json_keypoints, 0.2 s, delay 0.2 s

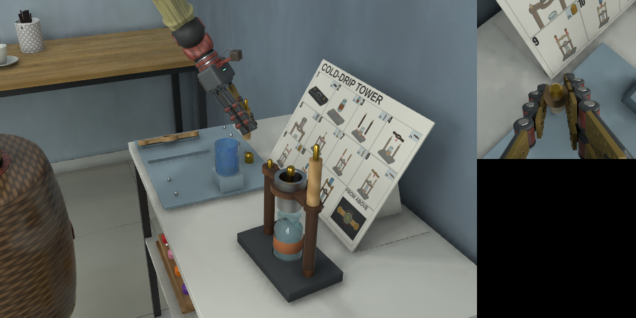R 707 121 110, 36 -45 -82, -79 -62 -1, 20. Base. Camera 83 -908 664, 44 76 -48, 86 -51 -2
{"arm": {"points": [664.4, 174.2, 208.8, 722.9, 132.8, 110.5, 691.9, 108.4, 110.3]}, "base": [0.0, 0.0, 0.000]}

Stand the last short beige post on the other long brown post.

{"arm": {"points": [631.7, 102.6, 273.0, 688.0, 60.5, 174.5, 665.1, 41.0, 174.4]}, "base": [0.0, -0.1, 0.000]}
